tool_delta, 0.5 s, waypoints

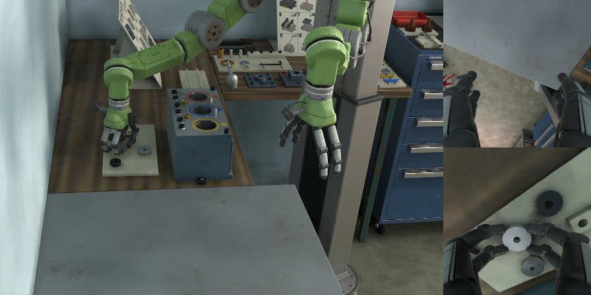R -249 1005 1654, 0 100 0, 42 1 91, 27, tips 18 -23 130, 18 20 130, -18 22 130, -18 -21 131. L 239 726 1214, 0 100 0, -52 0 85, 126, tips 18 74 147, 18 -74 147, -18 -74 147, -18 74 147. Base. Camera 1017, 3 51 86, 100 -6 0

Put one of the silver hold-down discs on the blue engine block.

R470511414499500500485t500502499i500497499m500495498r500505498 L500500500500500500500 B500500500
